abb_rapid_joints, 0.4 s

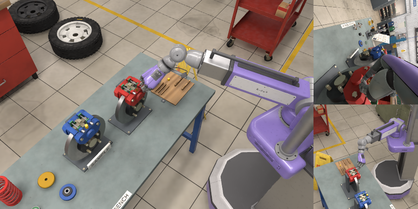R joints -43 101 88 29 -63 -85, 496 520 268, 47 20 -86, -40 92 0, 0, tips 15 40 122, 16 61 122, 6 33 76, -7 28 67, -16 30 60. Torso joints 585. Base. Camera -232 889 1214, 52 -31 -79, -51 -86 0
MoveAbsJ [-43.0,100.6,87.9,29.0,-63.3,-85.4], vmax, fine, tool0;
g_MoveTo 0.0;
Set_thumb [15.2,39.6,121.5];
Set_index [15.9,60.6,122.0];
Set_middle [6.3,32.9,76.1];
Set_ring [-7.5,28.2,67.1];
Set_little [-16.5,29.9,60.0];
Set_torso [584.5];
Set_base [0.0,0.0,0.0];

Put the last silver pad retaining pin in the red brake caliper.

MoveAbsJ [-42.6,100.4,97.5,29.3,-63.3,-85.9], vmax, fine, tool0;
Set_thumb [17.0,55.4,114.9];
Set_index [17.5,47.9,118.6];
Set_middle [6.4,32.7,76.2];
Set_ring [-7.8,28.2,64.6];
Set_little [-15.5,30.1,62.2];
